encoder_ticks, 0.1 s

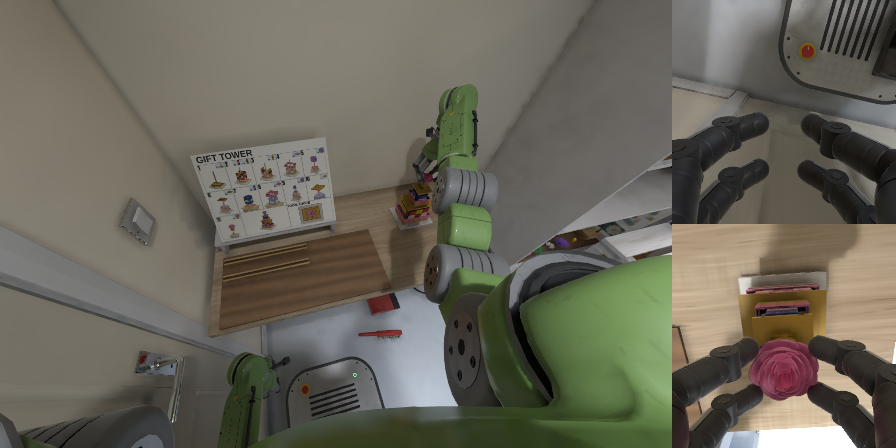R joints 28 53 35 16 132 131 -163, 620 -481 1084, 0 0 -100, -4 -100 0, 32, tips 19 -24 147, 18 24 148, -18 24 147, -18 -23 147. L joints -4 -32 -7 110 24 -85 40, 196 190 691, 0 0 -100, -98 -20 0, 21, tips 18 18 146, 18 -18 147, -18 -18 147, -18 18 147. Torso joints 784. Base. Head -14 53. Camera 104 -20 1622, 58 -14 -80, -24 -97 0
2362,2648,2451,2229,3554,3537,196,32,19,-24,147,18,24,148,-18,24,147,-18,-23,147,2006,1688,1971,3300,2326,1082,2500,21,18,18,146,18,-18,147,-18,-18,147,-18,18,147,784,0,0,2048,1890,2654

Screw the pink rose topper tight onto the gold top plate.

2362,2648,2450,2229,3554,3537,197,17,19,-21,145,18,17,145,-18,18,144,-18,-20,145,2006,1688,1971,3300,2326,1082,2500,21,18,18,146,18,-18,147,-18,-18,147,-18,18,147,784,0,0,2048,1890,2654
